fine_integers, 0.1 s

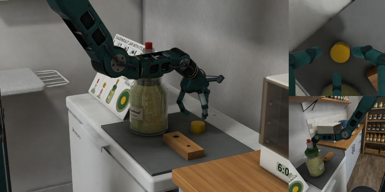R 592 230 90, 20 9 -98, -80 -56 -22, 64, tips 0 -40 152, 35 20 152, -35 20 152. Base. Camera 6 -1257 663, 24 92 -31, 97 -25 -1
59203,23007,8994,-26196,13760,-1966,6389,0,-4013,15248,3506,2024,15198,-3475,2006,15222,0,0,0

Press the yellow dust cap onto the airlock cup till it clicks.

59196,23075,8439,-26134,13839,-2043,6405,0,-4019,15246,3501,2055,15192,-3516,2029,15215,-2,0,-2
